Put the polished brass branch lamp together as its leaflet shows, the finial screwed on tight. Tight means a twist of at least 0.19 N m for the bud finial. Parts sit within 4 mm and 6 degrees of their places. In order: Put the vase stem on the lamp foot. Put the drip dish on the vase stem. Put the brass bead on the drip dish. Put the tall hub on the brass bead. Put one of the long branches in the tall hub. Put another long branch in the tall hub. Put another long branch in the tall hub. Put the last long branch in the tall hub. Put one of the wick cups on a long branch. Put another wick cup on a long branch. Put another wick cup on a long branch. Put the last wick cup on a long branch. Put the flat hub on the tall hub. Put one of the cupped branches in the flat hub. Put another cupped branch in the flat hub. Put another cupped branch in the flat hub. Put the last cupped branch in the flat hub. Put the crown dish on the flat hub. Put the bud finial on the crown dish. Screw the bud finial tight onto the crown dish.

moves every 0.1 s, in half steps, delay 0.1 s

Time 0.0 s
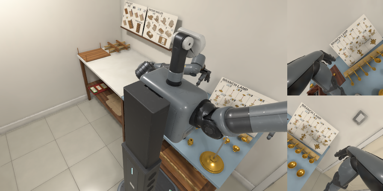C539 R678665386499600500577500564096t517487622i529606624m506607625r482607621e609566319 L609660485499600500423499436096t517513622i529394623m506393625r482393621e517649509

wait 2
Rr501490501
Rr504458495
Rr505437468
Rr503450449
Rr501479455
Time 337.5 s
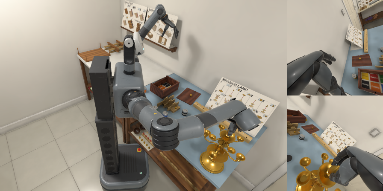C539 R620665383499600503562498578018t515527624i525563625m506561625r486543556e523611335 L559619596500600500401500511096t517513622i529394623m506393625r482393621e484639580

hold
hold
R500500497500522500500
R501500496499548502500
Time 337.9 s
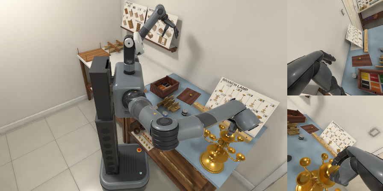C539 R620665383499600503564499577018t516527623i525564625m506561624r486543556e523611335 L559619596500600500401500511096t517513622i529394623m506393625r482393621e484639580

R500502497500568500500
R498502496500580500500
R500500497500586500500
R500502497500590500500
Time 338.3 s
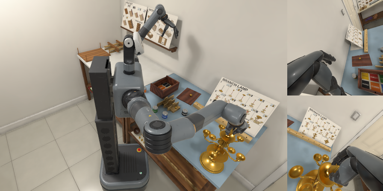C539 R620665383499600503594499534018t517528623i525564625m506561624r486543556e517613333 L559619597500600500401500511096t517513622i529394623m506393625r482393621e484639580

R498502499498594499500e515488510
R498502499500602500500
R498500499500608500500
R498502499500612500500
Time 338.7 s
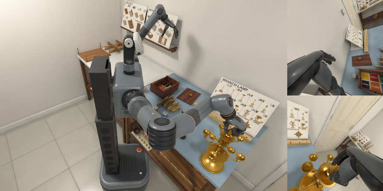C539 R620665383502600503593499463018t517527623i525564625m506560624r486543556e520611335 L559619596500600500401500511096t517513622i529394623m506393625r482393621e484639580

R498502499500612500500e580460563
R498500499499612502500
R500500500499608502500m500497499
R500500500499588502500
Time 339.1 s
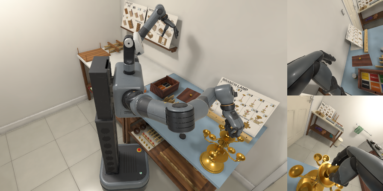C539 R620665383504600501545499411018t517527623i525563624m506560624r486543556e537604346 L559619597500600500401500511096t517513622i529394623m506393625r482393621e484639580

R498500499499564502500e540490547
R498500499500534500500
R498500499500512500500
hold
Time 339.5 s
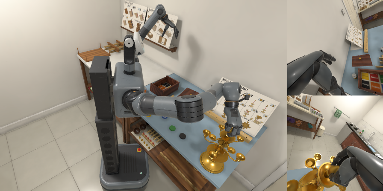C539 R619665383503600498497498400018t516527623i525563624m506560624r486543556e546601356 L559619597500600500401500511096t517513622i529394623m506393625r482393621e484639580

R500500497
Rt502511497i499493497m500498499
R501500498502498504500t501504499i500498499m500499499
R502498497503494505500t500499500i500501500m500501500
R501498498502476504500t500499500i500501500m500502500
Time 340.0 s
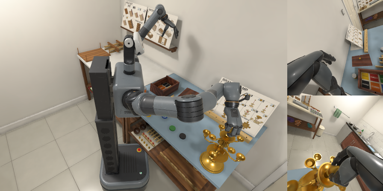C539 R619665383503600498496498400019t517526623i525563624m506560624r486543556e546602357 L559619597500600500401500511096t517513622i529394623m506393625r482393621e484639580

R501498498502452501500t500499500i500502500m500502500
R501500498500424500500t500499500i500503500m500503500
R501500498501402498500t500495500i501506500m500507500r500499502e435514437
R500500500501392498500t500494500i501506500m500509500r500499505
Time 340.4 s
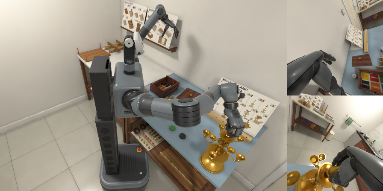C539 R620665383500600499530499405024t517524624i525566624m506563624r486543556e541603350 L559619597500600500401500511096t517513622i529394623m506393625r482393621e484639580

R499500502501390498500t500496500r500498507
R500502500500390500500t500501500r500498506
R500500500500390500500r500499505
R500498500503396500500
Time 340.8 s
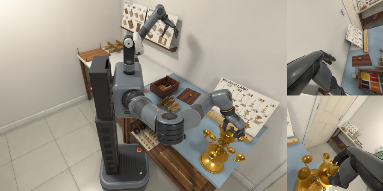C539 R620665383500600500585500447036t516519624i526571624m506571624r487541562e525609337 L559619596500600500401500511096t517513622i529394623m506393625r482393621e484639580

R500498500503402500500r500500502
R502498501502406497500
R502500501503412500500
R502500501502416501500e517486511
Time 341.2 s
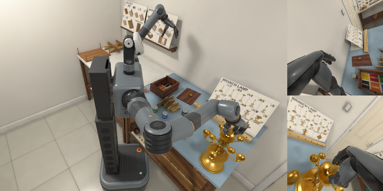C539 R620665383500600499596500529034t517521624i526572624m506572624r487540566e517613333 L559619596500600500401500511096t517513622i529394623m506393625r482393621e484639580

R502498501503414500500
R502496501501412498500
R500498503502406501500
R499498504502398501500t500501500i500501500
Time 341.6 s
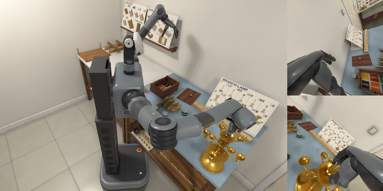C539 R620665383500600499560500580034t517521624i526572624m506572624r487540566e523611336 L559619596500600500401500511096t517513622i529394623m506393625r482393621e484639580

R499498504502392501500t500506500i500495500m500495500
R499498504502390501500t500511500i499489500m500490500
R499500504502404501500t500503499i500499500m500499500
R499500502500426503500t501507498i500498499m500497499r500501498
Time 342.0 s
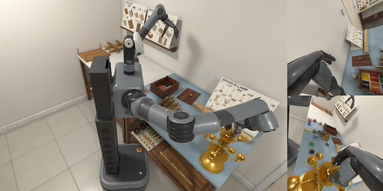C539 R620665383501600500496500600028t517524624i526569624m506569624r487540566e541612345 L559619596500600500401500511096t517513622i529394623m506393625r482393621e484639580

R499500502500454503500t501512497i500497499m500497498r500500497
R498498503499480502500i500495499m500495498r500500497
R498498503m500496499r500500497
Rt500511497r500500497
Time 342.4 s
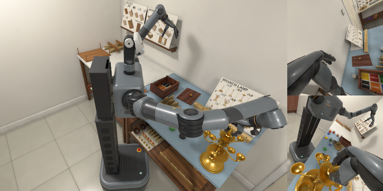C539 R620665383500600500450499587020t518529623i525566624m506565624r487540564e549614351 L560619596500600500401500511096t517513622i529394623m506393625r482393621e484639580

Ri500496499r500500497
R499500504500514500500r500500497
R499500504500536500500e475488480
R500500503502564501500r500501498
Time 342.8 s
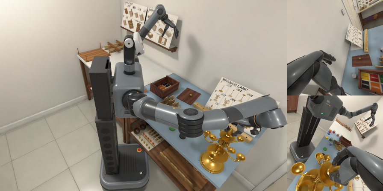C539 R620665383500600500454500589020t517529623i525566624m506565624r487540560e549614351 L559619596500600500401500511096t517513622i529394623m506393625r482393621e484639580

R500500503502590501500
R502500501500604500500
R502500501500608500500r500501499e408488448
R503500500500604500500
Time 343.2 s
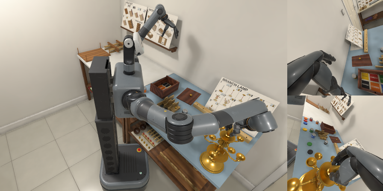C539 R620665383499600499513501599020t517529623i525566624m506565624r487541558e535612341 L559619596500600500401500511096t517513622i529394623m506393625r482393621e484639580

R504502498501598498500
R504502498501592498500
R503500500501588498500
R503500500501588498500
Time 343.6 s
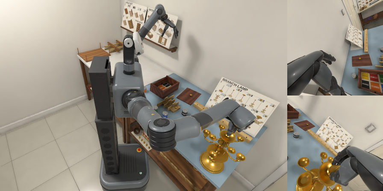C539 R620665383499600500570501571019t517530623i525566624m506565624r487542557e520612334 L559619597500600500401500511096t517513622i529394623m506393625r482393621e484639580

R504500498501590498500
R504500498500594500500
R504500498500598500500e530484516
R504502498500604500500
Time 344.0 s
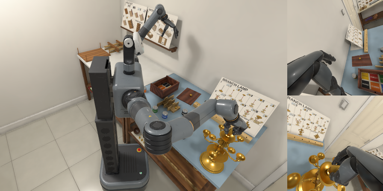C539 R619665383500600501599500513019t516530623i525566624m506565624r487542557e518613333 L559619596500600500401500511096t517513622i529394623m506393625r482393621e484639580

R505500497498608499500
R504500495497610500500
R504500495499610502500t503511497r500501499e579466565
R504500495499610502500
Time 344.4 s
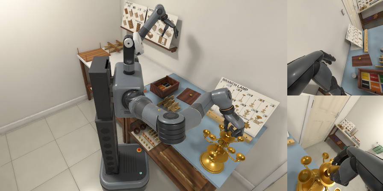C539 R620665384501600501580500440019t516529623i525566624m506564624r487542557e531608340 L559619597500600500401500511096t517513622i529394623m506393625r482393621e484639580

R501500496499600502500t503512497
R501500496499578502500
R501500496499552502500t502507499i500498500m500499500
Rt500501500i500499500m500499500
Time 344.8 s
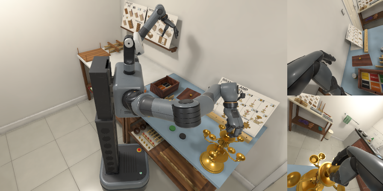C539 R620665384501600500518500402019t516529623i525565624m506564624r486543556e544604353 L559619597500600500401500511096t517513622i529394623m506393625r482393621e484639580

R499500494499496502500t500499500i500501500m500501500
R499500494500470503500t500499500i500502500m500502500e482496484
R501500496500442503500t501499500i500503500m500503500
R500502497502414501500t500499500i500503500m500503500
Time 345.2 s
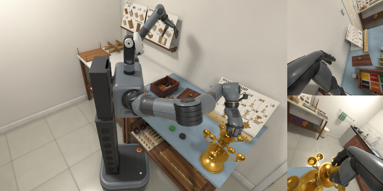C539 R620665383501600499507499400023t516526624i525565624m506564624r486543556e545604353 L559619597500600500401500511096t517513622i529394623m506393625r482393621e484639580

R497502498502396501500t500498499m500503500
R497500498500390500500e421524435
R498500499500390500500
R502500501500390500500t500499500i500501500m500502500r500499503
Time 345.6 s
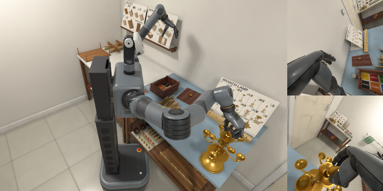C539 R620665383500600500573500432029t516523623i526569624m506568624r486543556e531607341 L559619596500600500401500511096t517513622i529394623m506393625r482393621e484639580

R502500501500392500500i500502500m500503500r500498506
R500500500503398500500t500499501m500503501r500497507
R500500497503404500500i500502501r500499506
R502498497501408498500r500500504
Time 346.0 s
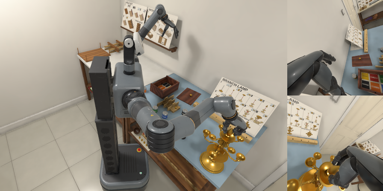C539 R620665383500600499600500495032t516522623i526570624m506571624r487541561e518613333 L559619596500600500401500511096t517513622i529394623m506393625r482393621e484639580

R501500498501412498500r500500503
R502500501502412501500e527486514
R502496501502410501500
R502494501503406500500
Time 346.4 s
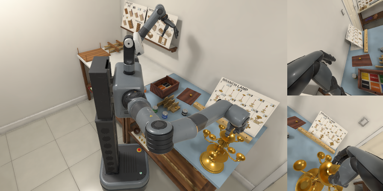C539 R620666383499600499577501564034t516521624i526572625m506572625r487540566e520612334 L559619596500600500401500511096t517513622i529394623m506393625r482393621e484639580

R500498503503398500500
R500498503503392500500t501505500i500495500m500496500
R502498504502390501500t501506500i499494500m500490500
R502498504502398501500i499493500m500495500
